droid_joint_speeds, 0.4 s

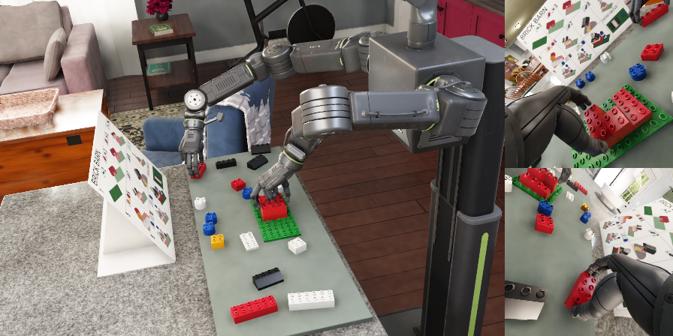R joints 79 47 -98 54 131 -57 -75, 609 -312 37, 0 0 -100, 41 91 0, 58, tips 13 5 105, 20 75 105, 6 75 105, -9 33 54, -18 33 48. L joints 105 11 -126 118 49 -69 122, 445 -8 66, 0 0 -100, -100 1 0, 65, tips 12 -1 104, 20 -78 105, 6 -78 105, -8 -36 47, -18 -35 43. Torso joints 811. Base. Camera 670 1156 853, -13 -86 -50, -97 21 -9

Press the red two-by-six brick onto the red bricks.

[0.67, 0.35, -0.80, 1.47, -1.09, 1.01, 2.23, 0.47, -0.002, -0.017, 0.008, 0.001, 0.006, 0.001, -0.002, 0.005, 0.002, 0.000, 0.000, -0.006, -0.001, 0.001, -0.006, 0.16, 0.65, -0.21, 0.15, -0.29, 0.66, -0.82, 0.42, 0.000, -0.031, 0.000, 0.000, 0.029, 0.000, -0.002, 0.029, 0.000, 0.001, 0.004, 0.022, 0.001, 0.003, 0.016, 0.002, 0.000, 0.000, 0.000]
